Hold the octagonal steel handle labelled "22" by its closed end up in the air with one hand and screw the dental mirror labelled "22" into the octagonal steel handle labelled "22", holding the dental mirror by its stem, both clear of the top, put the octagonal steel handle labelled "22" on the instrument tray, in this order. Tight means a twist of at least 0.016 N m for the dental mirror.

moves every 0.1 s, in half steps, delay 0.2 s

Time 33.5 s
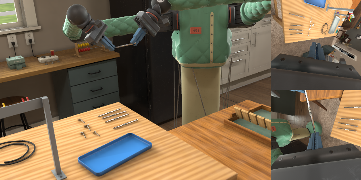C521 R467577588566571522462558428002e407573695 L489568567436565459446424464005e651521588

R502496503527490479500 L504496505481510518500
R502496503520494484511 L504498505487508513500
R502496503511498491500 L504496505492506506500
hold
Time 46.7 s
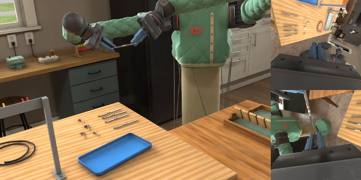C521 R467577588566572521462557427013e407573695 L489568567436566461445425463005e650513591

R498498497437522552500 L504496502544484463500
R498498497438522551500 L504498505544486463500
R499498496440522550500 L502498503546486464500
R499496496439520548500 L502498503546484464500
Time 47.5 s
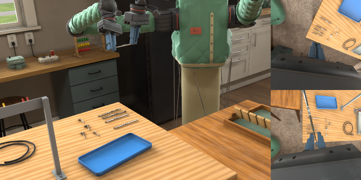C521 R465577586497576435437449442013e402568724 L490568568486599509437498423005e621519593

R502494499448518541500 L504496502535486470500
R501492502456514535500 L504496502531488475500e410536525
R502492503465510527500 L504498502524492481500
R504492502480506516500 L505496503511496489500
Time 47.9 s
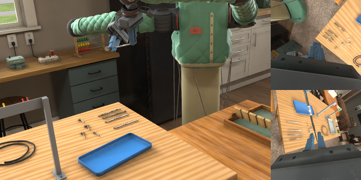C521 R465577585470543415451416475013e402570727 L490568568505594535447532421005e606524597

L504496505
hold
hold
R501498502500500500487
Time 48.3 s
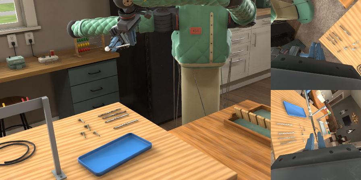C521 R465576585465533412457411484013e402571727 L490568568509591540451539422005e602525598

hold
hold
hold
R504494502502500499500
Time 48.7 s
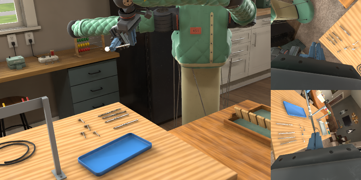C521 R465576585465533412457411484002e402571727 L490568568509591540451539422005e602525598

R504496502508498494500 L504496502495502507500
R502498503514496489500 L504498502487504510500
R504498502524492481500 L504496502481506515500
R504498502531490475500 L502496503478508517500
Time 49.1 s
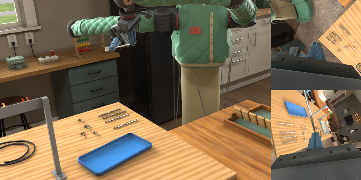C521 R465577585468539414453414478002e402570727 L490568568505593536448533421005e605524597

R504498502536488472500 L504496502475510520500e526484495
R504500502536488472500 L504498502475512520500
R504498502536488472500 L504498502474510518500
R502498503535488473500 L504498502474510518500
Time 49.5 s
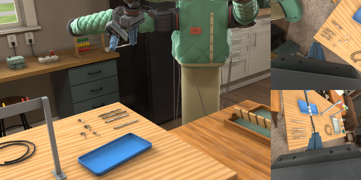C521 R465577586486564425441433454002e402569726 L490568568493598519440511420005e616519595

R504498505536488472500e501496472 L501498502474512518500
R505498503536490472500 L503498500472512519500
R505496503536490472500 L504496502472510519500e529490498
R505496503535488473500e502504458 L504498502475510520500
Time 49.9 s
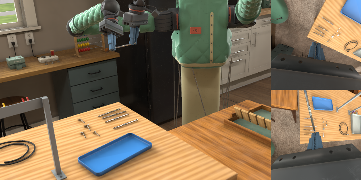C521 R466577586507583444435462435002e402567721 L489568568479598501436486425005e626515594

R504494505535488473500 L504496502476510519500
R504494505535488473500 L504496502475510520500
R505498503535488470500 L504498502474510518500
R505496503535488470500 L504498502475510520500e523498497
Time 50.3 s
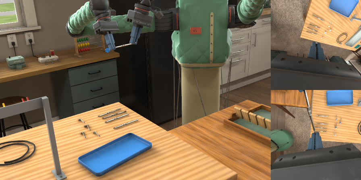C521 R466577587529590468437493423002e403568714 L489568568464592484435463433005e636511593

R504496505536488472500 L504496502475510520500
R504496505535490473500 L504496502475512520500
R504496505536490472500 L504496502475512520500
R502496503536488472500 L504498502476512521500
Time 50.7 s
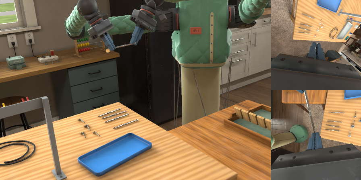C521 R467577587548587493445524420002e404569707 L489568568452583471438444445005e642508594

R504496502535488473500 L504496502476512521500e518510494
R502496503535488473500 L504496502475512520500
R504496505533488471500 L504496505475512520500
R502496503533488474500e517518451 L504498505478510520500
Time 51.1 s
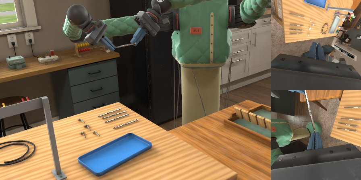C521 R467577588567571523462558428002e407573695 L489568567436565459445424464005e649507594

R502496503528490478500 L504498505481510518500
R502496503520494484511 L505498503486508511500
R502498503511498491500 L504500505494506505500
hold
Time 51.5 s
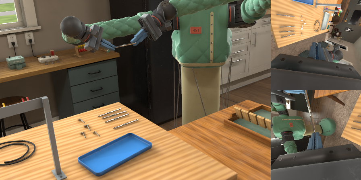C521 R467577588575553540479577439002e410575689 L489568567427551454454414479005e654513590

hold
R502498503497500502500
R503498500487504513500 L503496500508496494500
R503498498474510523500 L503498500519492485500
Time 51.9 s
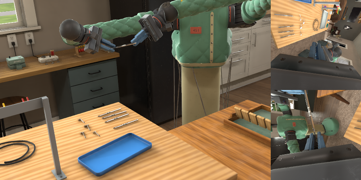C521 R467577588575552541479577440013e410576688 L489568568426550455454414480005e655514590

R500498500458514533500 L502494503530488477500e459490509
R498500501445518543500e484476554 L502494503539486469500e450510501
R499498498440522550500 L504498505544486465500
R499496496438522551500 L504496502544486463500
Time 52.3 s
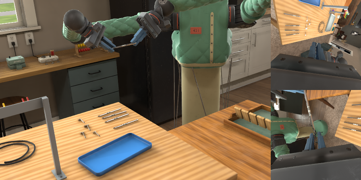C521 R467578588563576516458551425013e407572697 L489568568439570462443428460005e649510593

R499498496438522551500 L504500502544484463500
R499498496440522550500 L502498503546484464500
R499496496437522549500 L502498503546484464500
R499494498437520549500 L502496503544486465500e405532508
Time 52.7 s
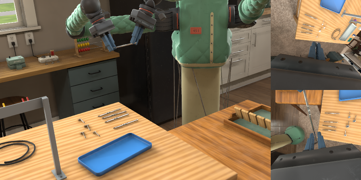C521 R466578586530591470437496423013e403568713 L490568568464592484435463434005e636512593

R499494498440520550500 L504498505543486464500
R500494500443520547500 L504498505540486466500
R502494499443520544500 L504498502538486468500
R502494499445518543500 L503498500538486468500
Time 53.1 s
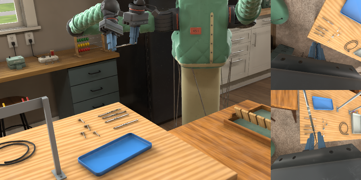C521 R465577586497576436437449442013e402568723 L490568568486599509436498423005e623515594

R500492500451516538500 L504498502533488471500e402546521
R501492502459514532500 L502498503528490478500
R504492502473508521500 L502496503517494486500
L505498503
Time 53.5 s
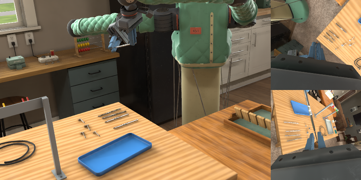C521 R464576585468539414453414478013e402570727 L490568568506593537448534422005e604524598

hold
R502494503
hold
L501498502
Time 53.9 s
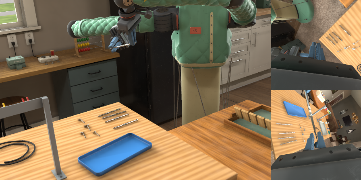C521 R465576585465533412457411483013e402571727 L490568568508591540450538422005e602526598

hold
L501500502
L501498502
hold
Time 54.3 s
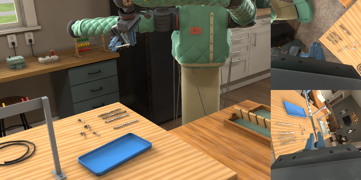C521 R465576585465534412456412483013e402571727 L489568568508591540450538422005e602526598

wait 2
R504496502498502501487
hold
R503496500500500500500
R501496502
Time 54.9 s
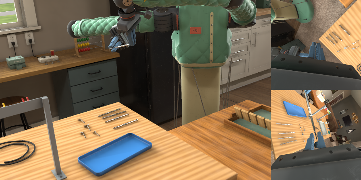C521 R465576585465533412457411484013e402571727 L489568568508591540450538422005e602526598

R501496502503498498500 L504496502498500501500
R502498503511496491500 L505496503492502506500
R502498503520494484500 L504496502486506511500
R504498502528492478500 L506496501480508516500e519486498
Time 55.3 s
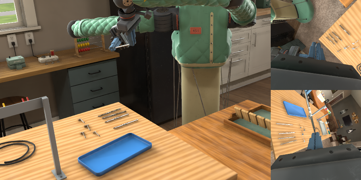C521 R465576585466535413455412482002e402571727 L489568568507592539450537422005e604525598

R504500502533490474500 L506496501475510520500
R504498502536488472500 L504496502472510519500
R502498503536488472500e499490483 L504496502474510518500
R502498503536488472500 L504496502474512518500
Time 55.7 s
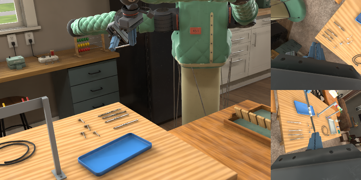C521 R465577585480558421444427461002e402569727 L489568568496597524442517420005e614520596

R502498503536490472500 L504496502475512520500
R505498503536490472500 L506496501473510521500e532488495
R505498503536488472500 L504496499474510518500
R504496505535488473500 L504496502474510518500
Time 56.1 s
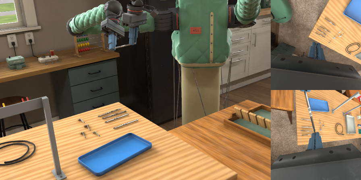C521 R465577586502579439436454439002e402568722 L489568568482598506437493423005e625515594

R504496505535488473500 L504496502475510520500
R505496503536488472500 L506496501473510521500
R505496503536488472500e506504452 L504496499473510521500
R504496505536488472500 L503496500475510520500
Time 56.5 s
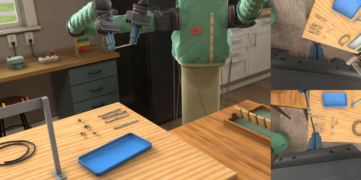C521 R466577586524589462436485425002e403568714 L489568568468594489435469431005e634512593

R504496505535488473500 L504496502475510520500e522498498
R504498505535488473500 L504498502475510520500
R504496505536488472500 L504496502473510521500
R504496505536488472500 L504494502473512521500
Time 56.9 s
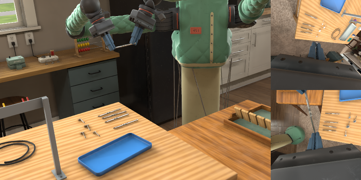C521 R467577587545588489443519420002e405569705 L489568568453584474437447443005e642508594

R504496505535488473500 L504496502475512520500
R504496505535488473500e513512449 L504496502476510521500e517512492
R504496505535488473500 L504496502476510521500
R504496505535488473500 L504496502474512523500
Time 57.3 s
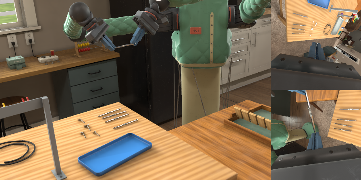C521 R467577587563576516458551425002e407572696 L489568568439570462443429459005e648507594

R502496503531490475500 L504496502478510520500
R502496503525490480500 L504496502483508514500
R501496504514494489511 L504496505489506509500e501526489
R501496504506498495500
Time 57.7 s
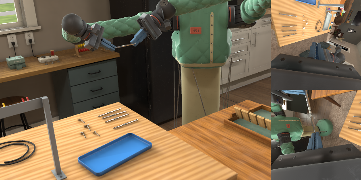C521 R467577588574556538476574437002e409575689 L489568568428553455452415476005e653513591

hold
hold
L503496500
hold
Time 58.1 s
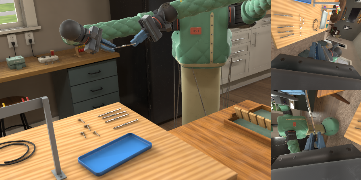C521 R467577588575551542480578441013e410575688 L489568568426550455454414480005e654513591

R503498500492502506500 L501498502505498496500
R503498500481506515500 L502498503513496490500
R501496502467512529500 L502494503524492481500e465482510
R500498503451518541500 L502494503536486472500e454504500
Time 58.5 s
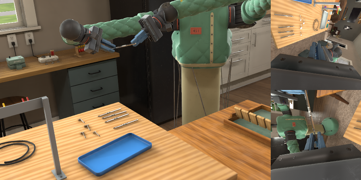C521 R467577588574555539477575438013e409575690 L489568568427553456452415477005e653511592

R500498500441520548500 L504496505544484465500
R499498496438522551500 L504498505544486463500
R498498494437522549500 L504498502543486464500
R499498496439522548500 L504500502544484465500
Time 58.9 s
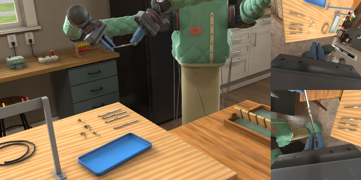C521 R467577587556583505451538422013e405570703 L489568568445577467440436452005e644509593

R498496497438522551500 L502498503546484464500
R499494498438520551500 L502498503546484464500e405534506
R499494498438520551500 L502496503546484464500
R499494498439520548500 L502498503541486465500
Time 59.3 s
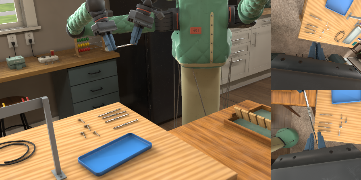C521 R466578586521589459435481426013e402568718 L489568568470595491434472430005e630513594

R500494497443520544500 L504498502540486466500
R502494499445520543500 L504498502538486468500e397544517
R503494500448518541500 L503498500535488470500
R502492503454514536500 L504498502530490474500
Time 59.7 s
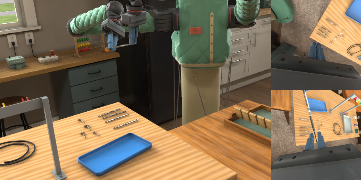C521 R465577585485564425441433454013e402569726 L489568568494598520440512421005e613520596

R502492503467510526500 L505498503524492481500
R503492500481506515500 L505496503513494490500
hold
hold
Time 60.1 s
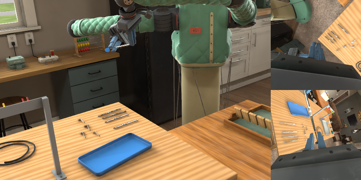C521 R465576585466535413456412482013e402571727 L489568568508592540450538422005e602526598

R502496503
L501498502
R501498502
R501498502498500501487
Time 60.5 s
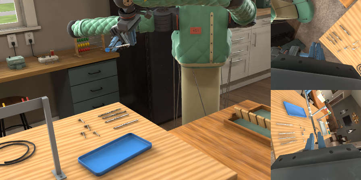C521 R465576585465534412456412483013e402571727 L490568568508591540451538422005e602526598

hold
hold
hold
hold
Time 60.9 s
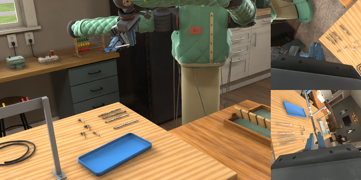C521 R465576585465533412457411484003e402571727 L489568568508591540451538422005e602526598

hold
R501498502506500498500 L502496503497502502500
R504498502511498491500 L502496503492504506500
R504498502519494485500 L504496502487506513500e506492501
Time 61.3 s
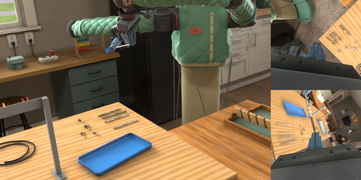C521 R465576585466534413456412483002e402571727 L489568568508592539450537422005e602526598

R504498502527490479500e499486498 L505496503482506516500
R504496502533488474500 L505494503478508517500
R504496502536488472500 L504494502476510519500
R504500502535490473500 L503498500476510519500
